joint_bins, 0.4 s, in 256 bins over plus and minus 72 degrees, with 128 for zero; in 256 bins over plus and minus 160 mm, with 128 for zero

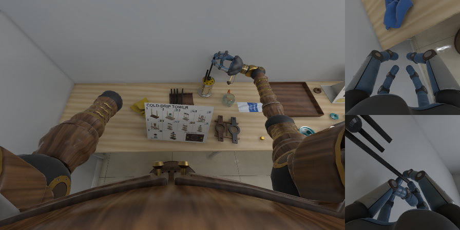R joints 54 45 -61 55 132 -73 -98, 825 -303 319, 42 91 3, 0 -3 100, 0, tips 0 34 120, 14 0 180, 0 35 179, -12 0 180. L joints 1 55 124 140 -14 -106 -35, 205 611 213, 37 31 -87, 33 -93 -19, 38, tips 0 29 179, 29 0 179, 0 -29 179, -29 0 179. Torso joints 527. Base. Camera 100 -2 951, 45 -1 -89, -2 -100 0

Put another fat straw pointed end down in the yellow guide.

119 128 133 109 130 120 116 0 128 128 128 128 128 128 128 128 128 128 128 128 128 128 128 128 128 128 128 49 128 128 128 128 128 128 128 128 128 128 128 128 128 128 128 128
